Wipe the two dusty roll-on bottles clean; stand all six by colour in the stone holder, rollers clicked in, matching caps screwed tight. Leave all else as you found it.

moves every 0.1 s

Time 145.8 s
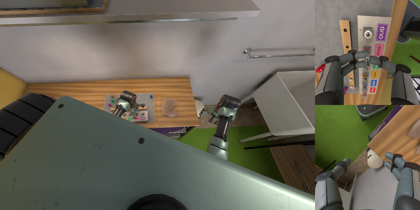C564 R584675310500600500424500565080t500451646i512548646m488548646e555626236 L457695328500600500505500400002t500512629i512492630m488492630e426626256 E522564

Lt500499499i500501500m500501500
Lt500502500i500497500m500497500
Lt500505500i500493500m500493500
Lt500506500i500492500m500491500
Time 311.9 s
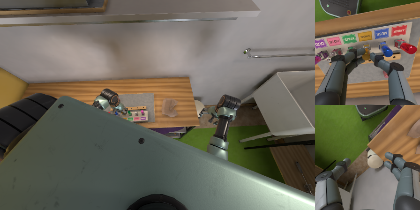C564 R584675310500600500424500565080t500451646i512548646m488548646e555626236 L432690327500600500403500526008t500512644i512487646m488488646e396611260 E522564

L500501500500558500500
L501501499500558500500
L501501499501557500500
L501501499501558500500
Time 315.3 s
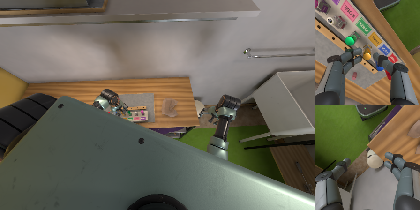C564 R584675310500600500424500565080t500451646i512548646m488548646e555626236 L432690327500600500430500429025t500521645i512480646m488479646e396611259 E522564

hold
Lt500496500m500505500
Lt500496500i500504500m500505500
Lt500496500i500504500m500505500
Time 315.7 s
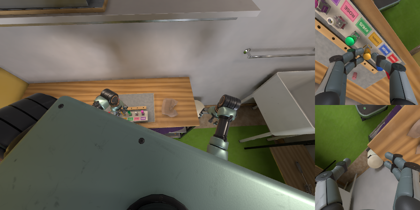C564 R584675310500600500424500565080t500451646i512548646m488548646e555626236 L432690327500600500430500429016t500517645i512484646m488484647e396611259 E522564

Lt500496500m500505500
Lt500501500i500504500m500505500
Li500504500m500500499
Lt500492497i500504498m500506497
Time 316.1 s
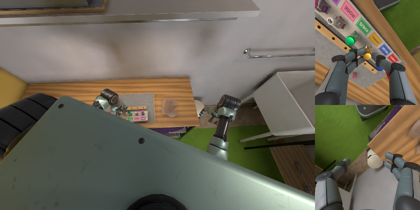C564 R584675310500600500424500565080t500451646i512548646m488548646e555626236 L432690327500600500430500429013t500517646i512488646m488488647e396611259 E522564

Lt500479491i500511495m500513494
Lt500472486i500517492m500519491
Lt500479489i500515493m500516493
Lt500481490i500516493
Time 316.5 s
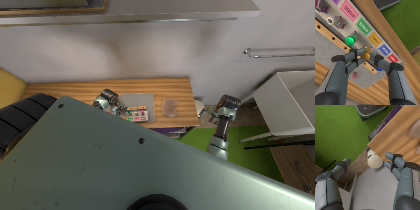C564 R584675310500600500424500565080t500451646i512548646m488548646e555626236 L432690327500600500430500429007t500512644i512487646m488489646e396611259 E522564

hold
hold
L500501499500523500500
L500501499500547500500
L499501500500557500500t500480490i500518492m500516493
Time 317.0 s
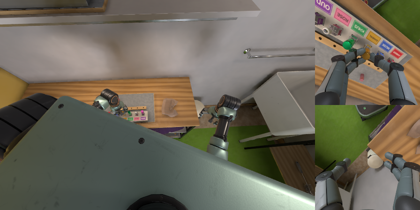C564 R584675310500600500424500565080t500451646i512548646m488548646e555626236 L432690327500600500411500455007t500512644i512487646m488489646e396611259 E522564

L499501500500559500500t500476487i500521490m500520491
L500501500500558500500t500473484i500523488m500522489
L500501500500557500500
L500501500500558500500m500521490
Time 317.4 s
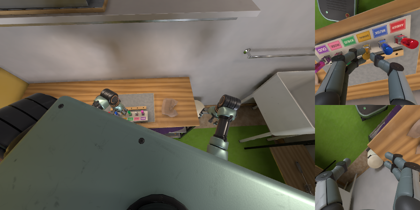C564 R584675310500600500424500565080t500451646i512548646m488548646e555626236 L432690327500600500404500528006t500512644i512487646m488490646e396611260 E522564

L500501500501558501500
L500501499501543501500
L500501499500521500500
hold
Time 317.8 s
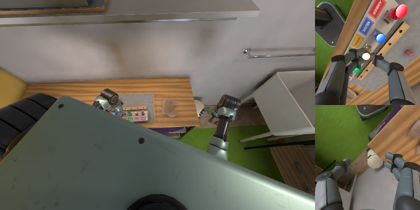C564 R584675310500600500424500565080t500451646i512548646m488548646e555626236 L432690327500600500446500584006t500512644i512487646m488491645e396611260 E522564

hold
L500501499500504501500
L500501499500523501500
L500501499500542500500
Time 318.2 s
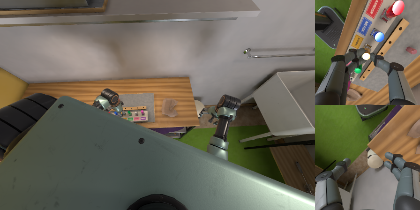C564 R584675310500600500424500565080t500451646i512548646m488548646e555626236 L432690328500600500458500591006t500512644i512486646m488492645e396612260 E522564

L499501499500535500500i500525487m500518491
Lt500476486i500529486
L500501499501503500500t500481490i500527487m500503498
Lt500482491i500526488m500502499
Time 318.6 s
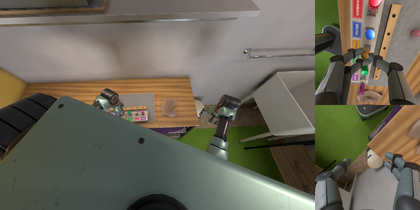C564 R584675310500600500424500565080t500451646i512548646m488548646e555626236 L432690327500600499487501599000t500509643i512484646m488502641e396612260 E522564

Lt500480489i500528486m500504498
Lt500482490i500524489
Lt500493497i500510497m500501499
Lt500501500i500499500m500499500
Lt500502500i500498500m500498500
Lt500503500i500498500m500496501
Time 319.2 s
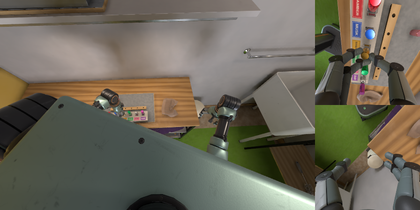C564 R584675310500600500424500565080t500451646i512548646m488548646e555626236 L432690327500600500487500599003t500511644i512481647m488502640e396612260 E522564

Lt500504500i500497500m500495501
Lt500510501i500491499m500478504
Lt500510501i500491499m500471505
Lt500509501m500470505
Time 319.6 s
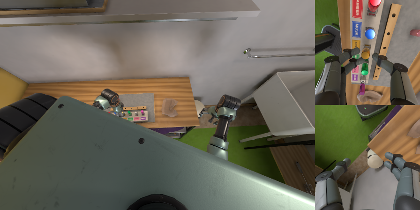C564 R584675310500600500424500565080t500451646i512548646m488548646e555626236 L432691327500600500487500599026t500521644i512473646m488482644e396612260 E522564

Lt500505501i500500501m500486503
Li500503501m500498502
L500500500
Lm500504500
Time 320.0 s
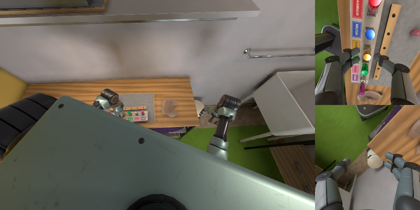C564 R584675310500600500424500565080t500451646i512548646m488548646e555626236 L432690327500600500487500599033t500524645i512474647m488474647e396611260 E522564

Li500502500m500502500
L500499499
L500489500500498500500t500501500
L499479502500493500500
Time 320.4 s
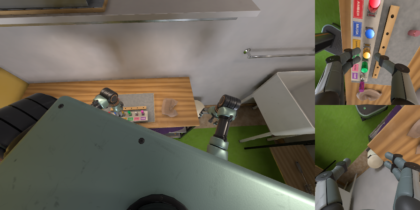C564 R584675310500600500424500565080t500451646i512548646m488548646e555626236 L432687328500600500485500599032t500525645i512476647m488476647e395610260 E522564

L494480509500477500500
L490487517500459500500
L489494523500449500500
L489499524500447500500
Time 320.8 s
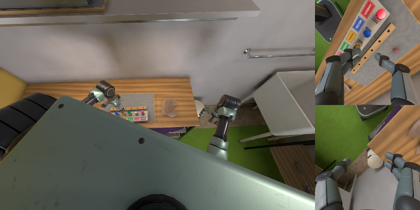C564 R584675310500600500424500565080t500451646i512548646m488548646e555626236 L428682336500600500431500573032t500525645i512476647m488476647e390606267 E522564

L489501522500448500500
L488501521500448500500
L488500522500447500500
L488500523500448500500
